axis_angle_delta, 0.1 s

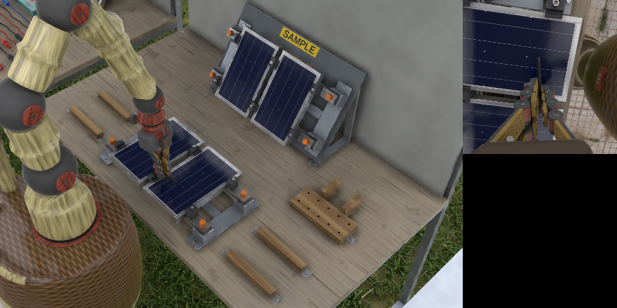R 352 24 129, 1 -6 -100, -98 -20 0, 3. Base. Camera -280 -1014 1475, 45 52 -73, 75 -66 0

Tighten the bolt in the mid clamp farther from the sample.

position: -1.8 0.2 -0.1; rotation: 0.00 0.01 -1.00 27.1; gripper: 0.0
base: 0.0 0.0 0.0
